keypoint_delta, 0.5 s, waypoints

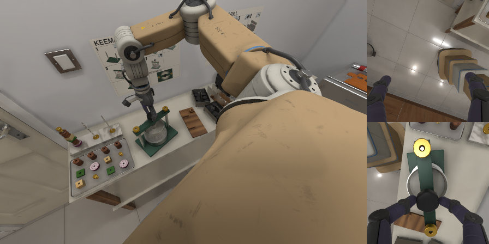R -153 457 400, 0 100 0, -64 0 77, 37, tips 0 -27 146, 0 26 146. L -507 315 -238, 0 100 0, 56 0 83, 126, tips 0 75 146, 0 -74 147. Base. Head -56 52. Camera 660, 0 79 62, 100 0 0

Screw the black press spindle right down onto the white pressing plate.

R500500501507501492495500507t500496500i500505500 L500500501500500499500500499 B500500500
